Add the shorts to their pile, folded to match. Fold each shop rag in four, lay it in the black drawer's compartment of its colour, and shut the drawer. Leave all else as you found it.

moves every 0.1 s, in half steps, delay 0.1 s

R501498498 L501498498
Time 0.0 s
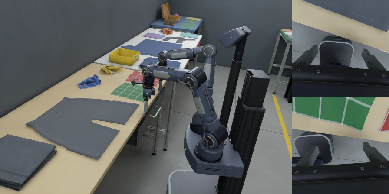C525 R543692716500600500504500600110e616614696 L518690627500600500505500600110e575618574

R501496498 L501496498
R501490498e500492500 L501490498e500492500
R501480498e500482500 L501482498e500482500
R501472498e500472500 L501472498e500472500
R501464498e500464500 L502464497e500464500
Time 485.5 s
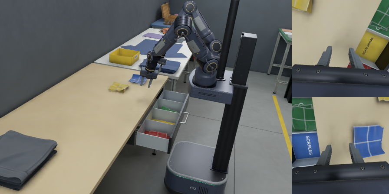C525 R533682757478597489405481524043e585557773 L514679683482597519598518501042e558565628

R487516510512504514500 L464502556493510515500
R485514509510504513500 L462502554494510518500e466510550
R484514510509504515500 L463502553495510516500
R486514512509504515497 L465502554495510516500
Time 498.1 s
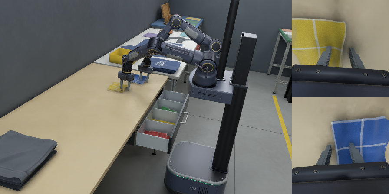C525 R514704766495600501404495529043e563582765 L479704721495600502596505472044e526605668

R496502502
R498502503500500500485 L500504500498500499491
R499502502 L500504500
R499502502501500498480 L499504502498500499494
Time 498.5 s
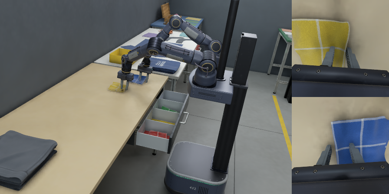C525 R513704766495600501404495528043e563583765 L478704721495600502596506472028e526606669

R496502502 L499504502
R498502503498500499479 L500504500501500498496
R500502503 L500504500
R499504502500500500492 L499504502498500499494
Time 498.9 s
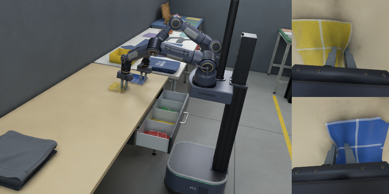C525 R512704767495600501404495529019e563584766 L477704721495600502596506472019e526606669

R499504502 L499504502498500499500
R499504502501500498497 L499504502500500500496
R498504503 L497504500
R498504503500500500496 L497506500500500500496
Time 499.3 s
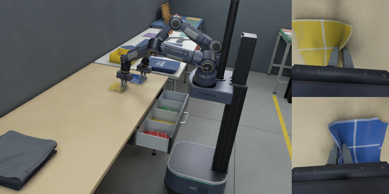C525 R511704767495600502404495528010e563584765 L476704722495600502596506472010e526607670

R498504503 L497504500
R498504503 L497504500
R498504503 L497504500
R499504502 L497504500
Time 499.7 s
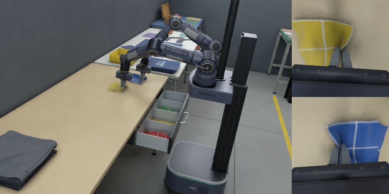C525 R510704767495600501404495529004e562585766 L475704722495600502596506472006e526608671

L500504500500500500490
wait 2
R502502501
hold
R502504501
hold
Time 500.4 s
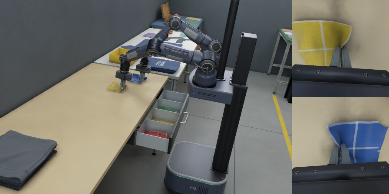C525 R509704767495600501404495529004e562585766 L475704722495600502596506472003e526608671

hold
R503490500498500499500 L504492498500500497500
R506474499500502497500 L507476495498498496500
R510458500500502497495 L509458495498498496500
R513444500498502496500 L513444493499498494500
R517440501498504496500 L517438491498496493500
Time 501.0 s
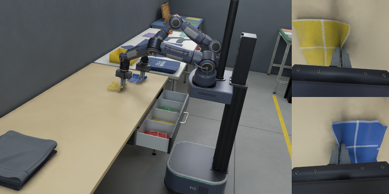C525 R510700767497600501404497529003e564582766 L475700721497600501596504473003e526605670

R519440502499506494500 L517440488498494493500
R523444506498510496500 L521444483498490496500
R528446510500516497500 L524448476500484497500
R536454513498522499500 L529452470500478500500
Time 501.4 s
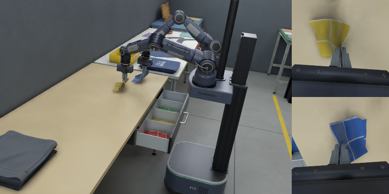C525 R514686768500600500406500535003e571571768 L479687718500600500598500478003e529594666

R540456514500524500500 L530456465500476500500
R540458517500524500500 L531458464500476500500
R539458515500522500500 L531458464501478498500
R540462517500524500500 L533462462500476500500
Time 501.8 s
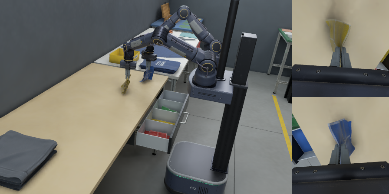C525 R521679770500600500412500548003e577564768 L484679712500600500600500493003e532586660

R542468515500524500500 L533468462498476499500
R540478517501524498500 L534478460498476499500e520472468
R539488515501522498500 L532488459500476500500
R537494514500524500500 L535496456500476500500
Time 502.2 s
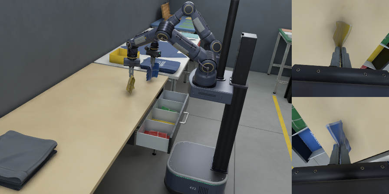C525 R529672774500600500421500562003e584558769 L491672704501600500600499509003e538578653

R537498514500524500500e515488497 L535498459500478500500
R539500515500524500500e514488496 L533498458500476500500
R540500514500522500500e514490498 L533498458500476500500
R540500514500524500500e516490502 L533500455500476497500
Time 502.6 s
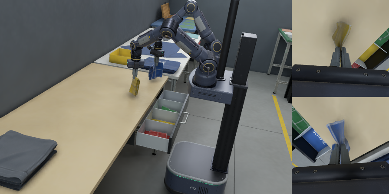C525 R537672777500600500435500576003e589554768 L498672694500600500596500528003e544571645

R537500514500524500500e514490501 L533500458500478497500
R539500515500524500500e514490501 L535500456500476500500
R539500515500522500500 L533500458500476500500
R540500514500524500500 L535500456500476500500
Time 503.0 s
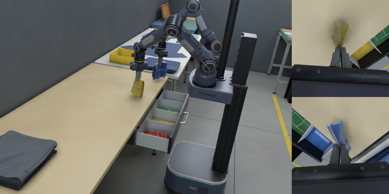C525 R545672780500600500448500585003e593551769 L505672685501600500590499544003e550566641

R540500514500524500500 L533498458500476500500
R537500514500524500500 L533498458500476500500
R539500515500524500500 L535500456500476500500
R537500514500524500500 L535500456500476500500
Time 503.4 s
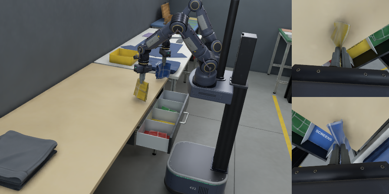C525 R551672783500600500461500592003e595550769 L510672678501600501583499556003e555563638

R537498514500522500500 L535500456500476500500
R540500514500522500500 L533498458500478500500
R540500514500524500500 L533498458500478500500
R540500514500524500500 L533500458498476499500
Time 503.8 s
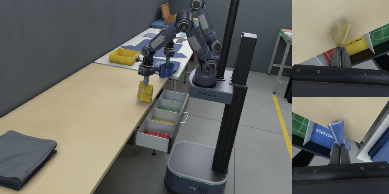C525 R559672785500600500477500597003e599548770 L517673669500600501572499569003e561559635

R539500515500524500500 L533500458498476499500
R539500515500524500500 L533500458500476500500
R539500515500524500500 L535498456500476500500
R539500515500524500500 L535500456500476500500
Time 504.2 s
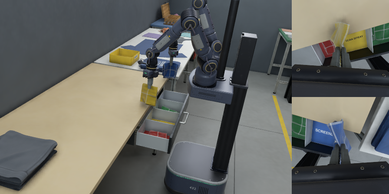C525 R567673788500600500493500600003e602546771 L523673660501600501560499580003e568556632

R537500514500524500500 L533500458499476502500
R538502513501524498500 L533502458499476502500
R537506511500522500500 L533506462500478500500
R535516510500520500500 L531516464498480499500
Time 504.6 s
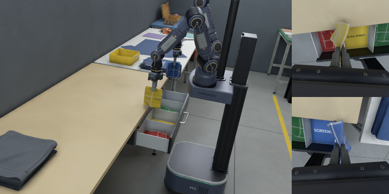C525 R574673791500600500510500599003e605545772 L530673651500600501545500589003e574553631

R533528510501516498500 L526528470497484500500
R527540508503512500500 L524540476497488500500
R525550504503510500500 L522550479497490500500
R523552503503508500500 L521550483497492500500
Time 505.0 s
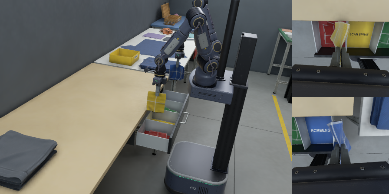C525 R581680793500600501523499597003e600548777 L536680644500600499533501594003e572555630

R520546503503508500500 L518544486498494503500
R519538502503506500500 L514538488498494503500
R513528500 L512528491e477516497
R508516499500502500500 L507514495
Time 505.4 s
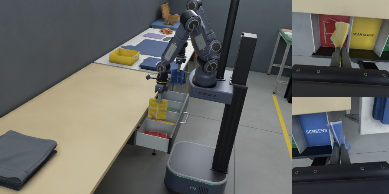C525 R584688794501600503528497596003e594553781 L539689641499600498529502596003e567558630

hold
hold
hold
hold
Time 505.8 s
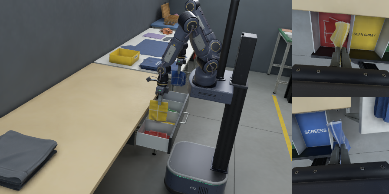C525 R585690794501600503528497596003e592554782 L540691641499600498529503596003e565559629

hold
R499500502
hold
hold
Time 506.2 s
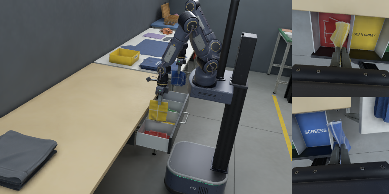C525 R585690794501600503528497596003e592554782 L540691641499600498529503596003e565559629

hold
hold
hold
hold
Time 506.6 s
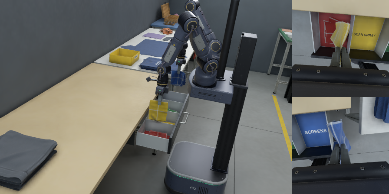C525 R585690794501600503528497596003e592555782 L539691641499600498529503596003e565559629

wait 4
R503506500 L503508500
R503516500 L504516501
R501524498503500500500 L503524502497498500500
R502528497 L503528502
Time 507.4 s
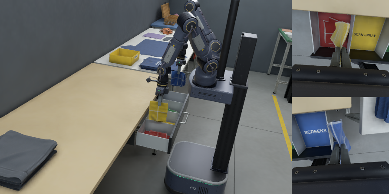C525 R585693794501600503528497596003e589557784 L540693641499600497529503596003e562561631

R502532497 L503532502497500500500
R504534498502502501500 L504532501
R504536498 L506534502497500500500
R502534497503500500500 L505534504
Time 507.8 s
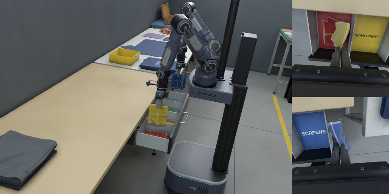C525 R585700793501600505529495596003e583564788 L540700641499600496529504596003e553565636

R502534497 L505534504497500500500
R502534497 L505534504
R504534495 L506534505497498500500
R502532494503500500500 L505532507496498502500
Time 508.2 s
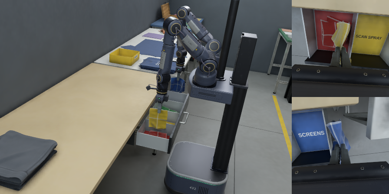C525 R585706792502600506528494596003e578570789 L541706642499600495529506596003e545570646

R500530490506500499500 L506528512495500503500
R496524482508500499500 L505522517492500504500
R496520476510502497500 L509520520490500503500
R494518475510500497500 L510518523489500504500
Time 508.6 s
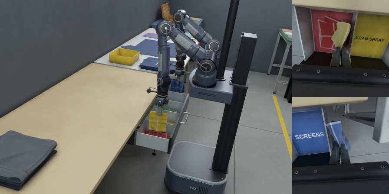C525 R585712790502600509528491595003e571577787 L541713644498600491528509596003e536579670

R494518475510500497500 L510518526489500504500
R493520474510500497500 L510518526490500503500
R494520472510500497500 L510520526490500503500
R494520472507500498500 L510522523493500502500
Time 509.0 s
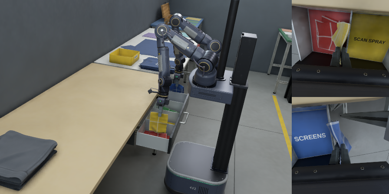C525 R583716785504599516528483594003e564582773 L543716649495599484528517595003e536588691

R494522475507500498500 L510522526493500502500
R494522475506500499500 L509522525
R494522475506500499500 L509522525496500502500
R494522475504500498500 L509522525496500502500e520536552
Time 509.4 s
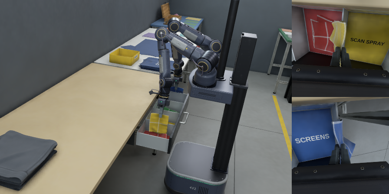C525 R582722779506597522528478593003e560590757 L545722655494598479527522594003e539597706

R495524478e493528461 L510524523496500502500
R495526478e493528474 L508526522
R496528479502500501500e492530481 L507528521
R496528479 L507528521
